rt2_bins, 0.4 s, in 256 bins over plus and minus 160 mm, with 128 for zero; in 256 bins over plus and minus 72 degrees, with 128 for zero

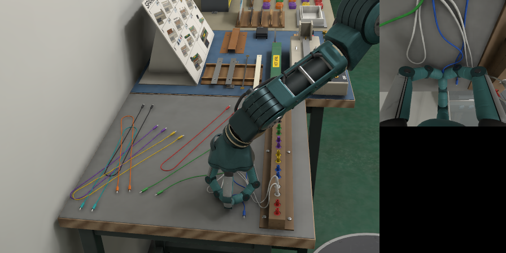R 458 240 0, 2 23 -97, -84 53 11, 1, tips 0 -9 136, 9 5 136, -6 3 135. Base. Camera 389 978 677, 16 -83 -54, -99 -16 -6

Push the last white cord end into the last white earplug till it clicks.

0 129 129 130 128 128 128 255 128 128 128 128 128 128 128 128 128 128 128 128
